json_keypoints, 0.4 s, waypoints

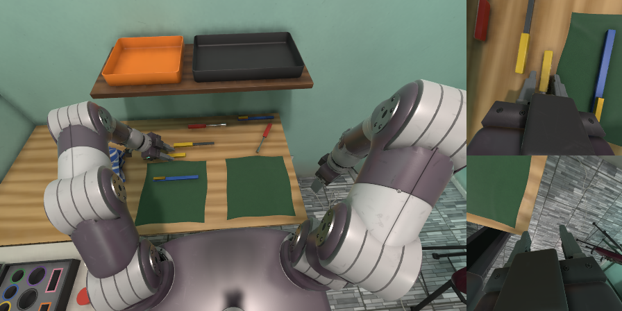R 287 -337 875, 1 0 -100, 47 -88 0, 60. L 521 211 783, 16 -51 -85, -98 1 -19, 33. Base. Head -6 56. Camera 12 -7 1497, 55 -5 -83, -10 -100 0
{"right": {"points": [285.6, -337.1, 994.7, 267.8, -301.8, 874.6, 305.7, -372.2, 874.9]}, "left": {"points": [501.8, 272.3, 884.5, 495.0, 211.6, 777.8, 547.1, 210.9, 788.2]}, "base": [0.0, 0.0, 0.000], "head": [-0.099, 0.980]}

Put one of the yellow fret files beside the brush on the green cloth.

{"right": {"points": [285.6, -337.3, 994.3, 267.7, -301.9, 874.2, 305.6, -372.4, 874.5]}, "left": {"points": [501.3, 272.5, 882.0, 504.0, 211.8, 777.1, 537.4, 211.0, 784.0]}, "head": [-0.097, 0.979]}
